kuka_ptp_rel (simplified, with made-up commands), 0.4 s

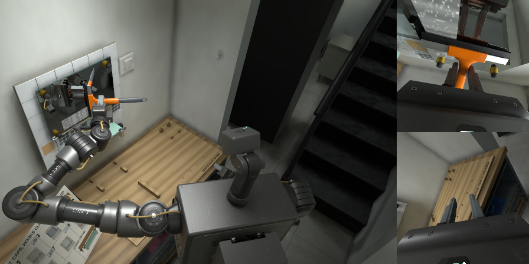R joints 15 26 -67 134 67 -58 -151, 477 -134 135, 88 24 -42, -8 -79 -61, 30. L joints 111 80 -90 131 -29 -44 -158, 580 405 528, 100 -5 1, -1 -1 100, 24. Torso joints 767. Base. Camera -393 324 1315, 67 -24 -70, -23 -97 12

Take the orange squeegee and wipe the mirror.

R: PTP_REL {A1 0.21, A2 0.05, A3 -0.34, A4 -0.07, A5 0.28, A6 0.04, A7 0.03}
L: PTP_REL {A1 0.36, A2 -10.61, A3 -3.69, A4 -4.35, A5 1.21, A6 -6.30, A7 2.29}
L: GRIP(11.9)
